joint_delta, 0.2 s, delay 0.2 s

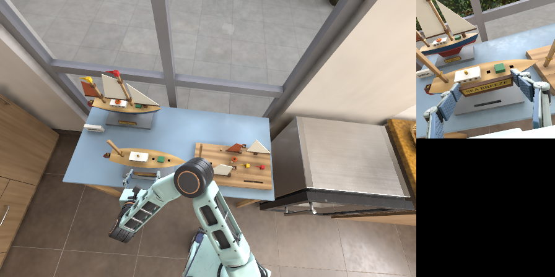R joints -52 65 55 115 62 -94 144, 199 527 182, 77 34 -54, 41 -91 0, 109. Torso joints 440. Base. Camera 102 232 1076, 41 12 -91, 45 -89 8

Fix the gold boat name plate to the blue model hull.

R448615422382431537519491 B500500500
